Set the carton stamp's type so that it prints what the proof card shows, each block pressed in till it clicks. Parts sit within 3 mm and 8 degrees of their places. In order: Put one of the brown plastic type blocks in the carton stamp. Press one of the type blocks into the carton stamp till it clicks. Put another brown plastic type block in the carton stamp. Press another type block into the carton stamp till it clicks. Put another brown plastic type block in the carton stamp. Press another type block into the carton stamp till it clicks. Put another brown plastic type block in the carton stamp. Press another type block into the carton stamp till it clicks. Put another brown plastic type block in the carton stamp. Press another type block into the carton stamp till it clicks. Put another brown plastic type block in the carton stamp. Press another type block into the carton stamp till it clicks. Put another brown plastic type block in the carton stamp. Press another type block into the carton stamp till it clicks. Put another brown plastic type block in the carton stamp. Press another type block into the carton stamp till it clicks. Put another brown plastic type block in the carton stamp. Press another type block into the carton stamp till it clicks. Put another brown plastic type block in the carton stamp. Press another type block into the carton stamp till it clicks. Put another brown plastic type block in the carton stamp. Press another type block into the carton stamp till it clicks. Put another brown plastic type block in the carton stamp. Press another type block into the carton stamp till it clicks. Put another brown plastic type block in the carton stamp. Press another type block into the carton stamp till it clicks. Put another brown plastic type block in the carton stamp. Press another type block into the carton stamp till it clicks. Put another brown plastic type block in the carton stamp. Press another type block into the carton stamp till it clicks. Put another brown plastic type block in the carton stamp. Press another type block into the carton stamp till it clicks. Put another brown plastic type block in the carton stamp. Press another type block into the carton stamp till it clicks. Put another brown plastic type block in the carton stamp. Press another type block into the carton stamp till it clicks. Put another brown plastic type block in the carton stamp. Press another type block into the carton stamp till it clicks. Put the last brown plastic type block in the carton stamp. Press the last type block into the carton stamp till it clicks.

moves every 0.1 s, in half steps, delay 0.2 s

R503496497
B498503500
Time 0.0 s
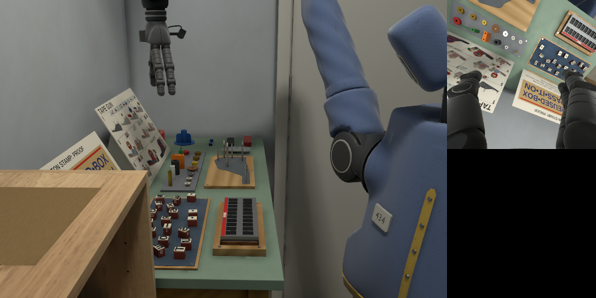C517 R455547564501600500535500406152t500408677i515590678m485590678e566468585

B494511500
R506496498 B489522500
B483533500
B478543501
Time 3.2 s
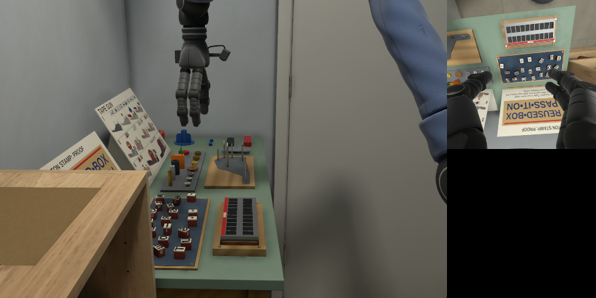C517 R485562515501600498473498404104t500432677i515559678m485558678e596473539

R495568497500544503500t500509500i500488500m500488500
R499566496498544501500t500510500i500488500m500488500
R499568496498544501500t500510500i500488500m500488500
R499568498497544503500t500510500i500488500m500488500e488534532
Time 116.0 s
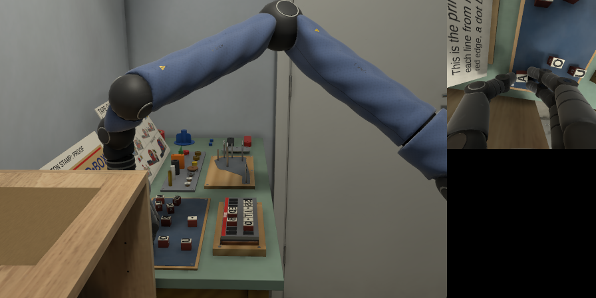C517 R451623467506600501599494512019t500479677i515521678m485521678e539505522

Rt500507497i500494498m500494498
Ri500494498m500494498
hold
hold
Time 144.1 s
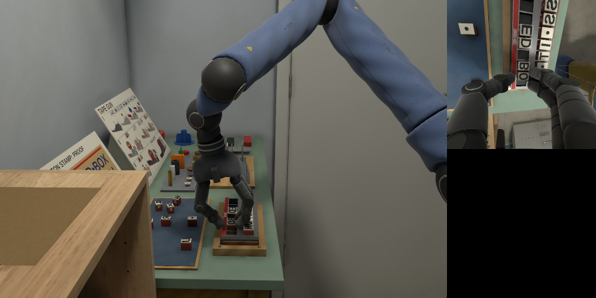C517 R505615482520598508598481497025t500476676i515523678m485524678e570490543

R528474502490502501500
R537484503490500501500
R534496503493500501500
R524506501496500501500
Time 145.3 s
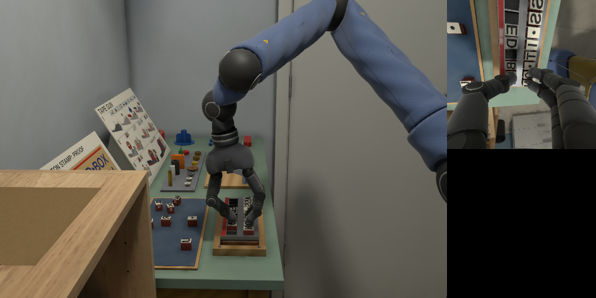C517 R512612483517598500598483498021t500480675i515523678m485524678e578495554

R504500499500494497500t500497502i500499500m500499500
R503486500500482497500t500501501i500496499m500496499
R487476506500466500500t500505499i500494498m500494498
R462470517500452503500t500507498i500494498m500494498
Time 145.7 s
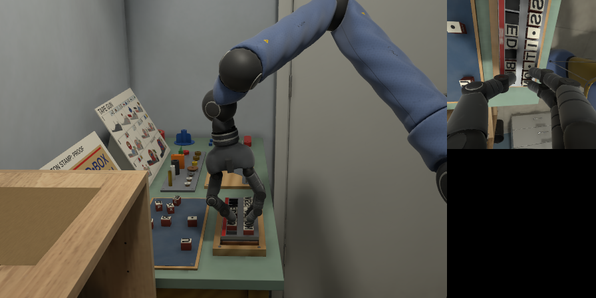C517 R512612483518598500598482503022t500478676i515522678m485523678e578494553

R438476526500446506500t500498501i500501501m500501501
R426488534500444506500
R420496536500442506500
R419496537500442506500e472498474
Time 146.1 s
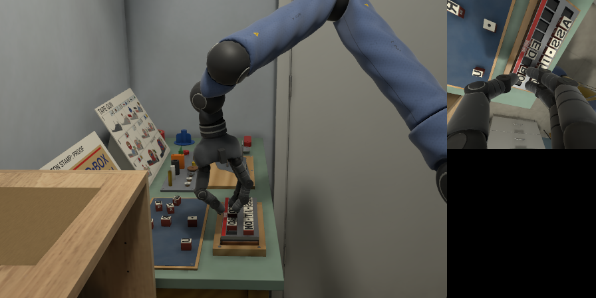C517 R500608488514599505590485540018t500479676i515520678m485520678e576487544

R419496537498442507500e463522497
R420498539498442507500e464524501
R420502539497442505500e470514489
R420506536497442505500e466522494
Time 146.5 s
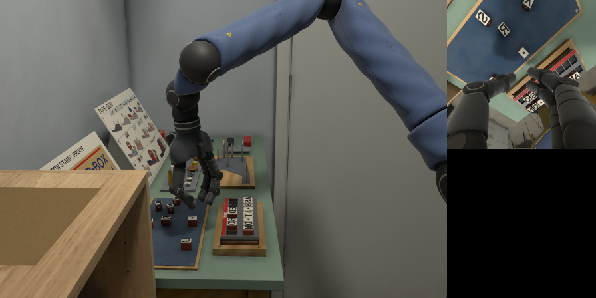C517 R482608496509599508566488574020t500478677i515521678m485521678e570488541

R429516531497444505500e464538510
R447530527497444505500e470536515
R467532517497448505500e481524511
R485524507498460504500
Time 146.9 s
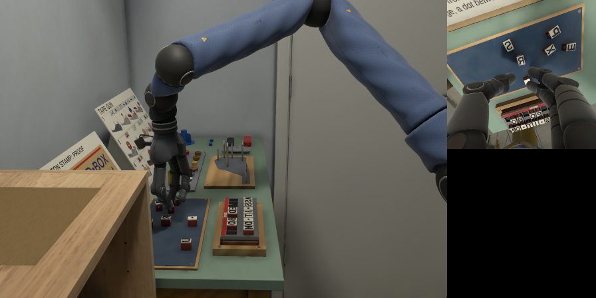C517 R467612503503600507530492595020t500478677i515521678m485521678e564493540

R497514500498474504500
R502508499498486501500
R503502500498494501500
hold
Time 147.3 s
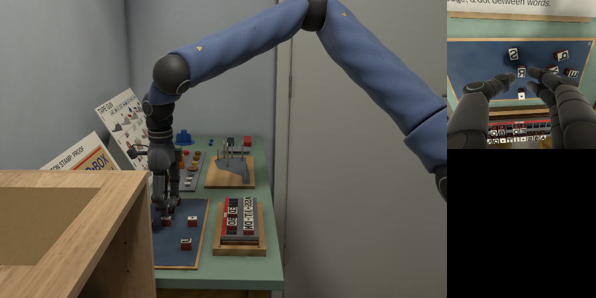C517 R465616504501600506508494599020t500478677i515521678m485521678e563494541

hold
R502496499
hold
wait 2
R502512499
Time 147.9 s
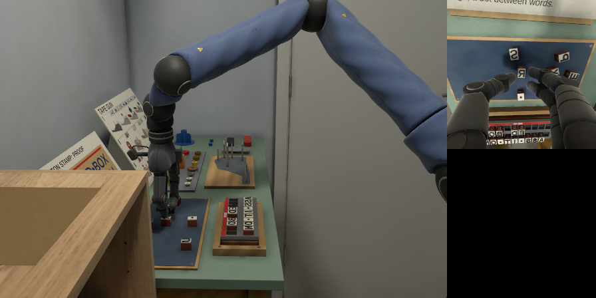C517 R464617504500600505508495600020t500478677i515521678m485521678e563495542

R502526499
R500528500
R502520499
R504510499
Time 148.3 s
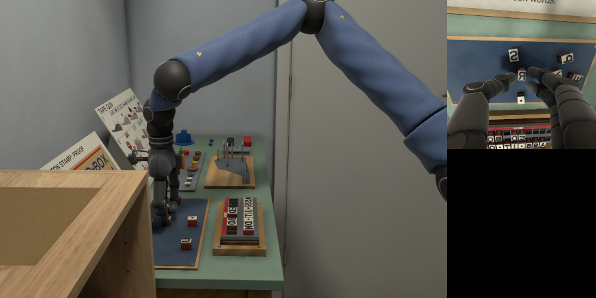C517 R464621505500600505508495600020t500478677i515521678m485521678e561497542

R504504499
hold
R502498499
Rt500504500i500496500m500496500
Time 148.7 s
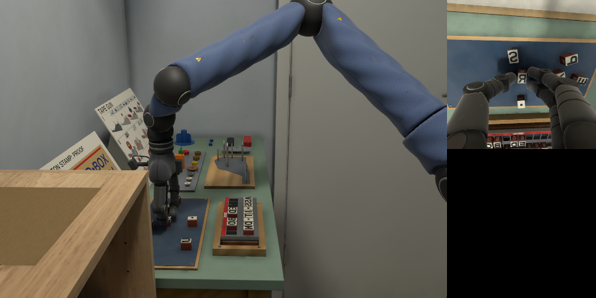C517 R464623505500600505508495600020t500478677i515521678m485521678e561497543

Rt500505500i500495500m500495500
Rt500505500i500495500m500495500
Rt500501499i500499499m500499499
Rt500504498i500497498m500497498
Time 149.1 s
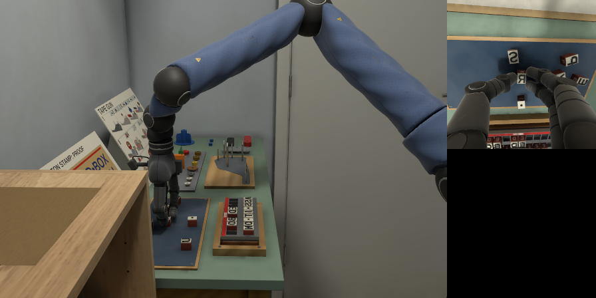C517 R464623504500600505508495600015t500481677i515518679m485518679e561497543

Rt500507497i500495498m500495498
Ri500495498m500495498
Rt500507497i500495498
Rm500495498
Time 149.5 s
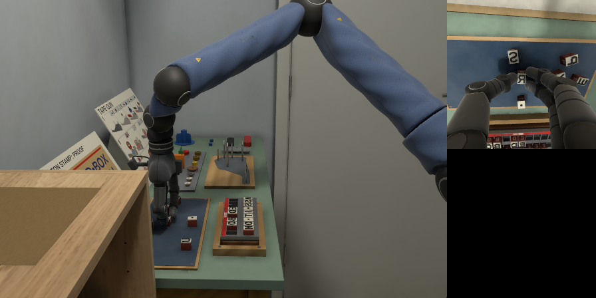C517 R464623504500600505508495600013t500482676i515517678m485518678e561497543

hold
hold
R502484499
R504468499
R508448501502498499500
